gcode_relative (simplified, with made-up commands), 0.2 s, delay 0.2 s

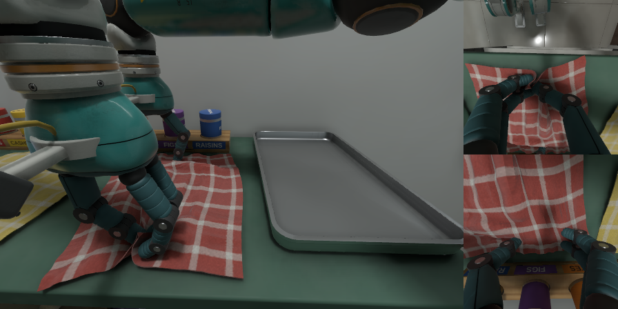R 514 125 17, 0 2 -100, 5 100 2, 62, tips 0 -40 145, 12 40 146, -12 40 147. L 329 93 18, 1 -1 -100, 11 99 -1, 0, tips 0 -7 141, 12 -20 144, -12 -16 146. Base. Head -3 27. Camera 192 -5 182, 89 -5 -45, -5 -100 0

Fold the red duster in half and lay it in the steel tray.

T1 G91 G1 X0.7 Y-0.8 Z10.0 A0.0 B0.0 C0.0 S65.5
T1 M100 (middle) 0.0 -2.6 0.0
